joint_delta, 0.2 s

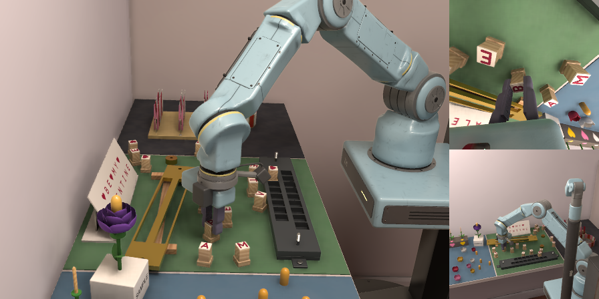R joints -31 51 14 79 -31 60 -7, 536 384 34, 0 0 -100, -64 77 0, 18. Torso joints 465. Camera 559 1168 540, -4 -91 -41, -100 2 4

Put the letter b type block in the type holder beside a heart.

R500477499499502526500493
